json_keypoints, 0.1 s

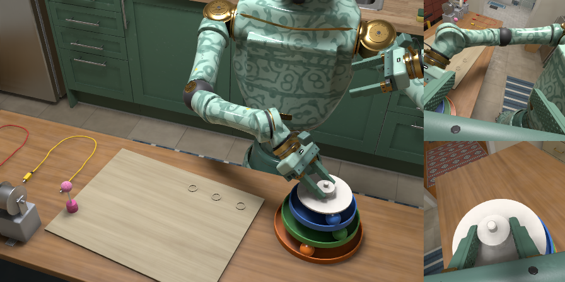R 598 173 153, 25 78 -57, 95 -31 0, 44. L 399 199 348, 3 -90 -44, -100 -4 1, 110. Camera 1498 162 1043, -72 -22 -65, -29 96 -1
{"right": {"points": [567.7, 79.4, 221.5, 567.6, 183.1, 153.1, 628.5, 163.3, 153.0]}, "left": {"points": [395.5, 306.6, 400.5, 334.3, 196.1, 348.7, 464.2, 201.6, 346.9]}}

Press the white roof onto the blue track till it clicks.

{"right": {"points": [567.5, 79.2, 222.1, 555.9, 186.7, 153.8, 640.0, 159.3, 153.7]}, "left": {"points": [395.2, 306.6, 400.6, 334.1, 196.2, 348.7, 464.0, 201.6, 347.1]}}
